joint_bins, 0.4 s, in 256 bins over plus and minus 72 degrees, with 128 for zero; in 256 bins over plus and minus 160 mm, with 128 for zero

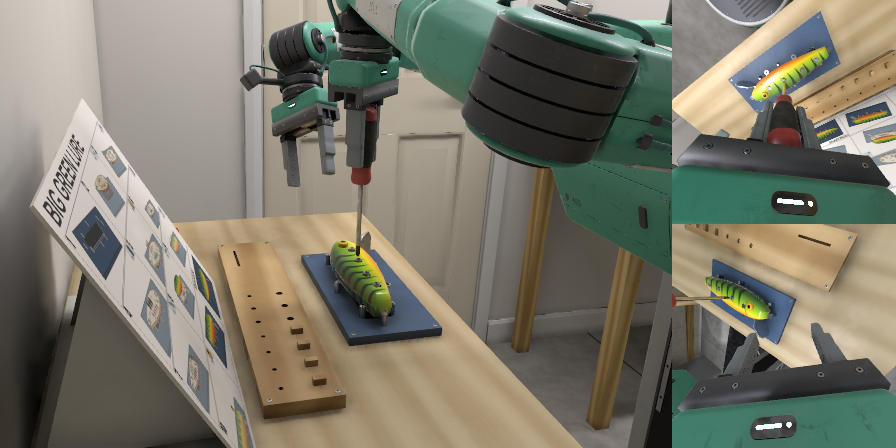R joints 102 66 -97 116 -64 68 -164, 514 -239 111, 0 50 -86, 50 -75 -44, 70. L joints 100 11 -79 100 101 -100 -132, 489 -62 184, 0 0 -100, 68 74 0, 29. Torso joints 570. Base. Camera 747 725 387, -26 -90 -34, -96 27 3

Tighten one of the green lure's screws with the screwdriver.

128 128 128 128 128 128 128 163 134 129 122 128 133 134 216 43 128 128 128 128
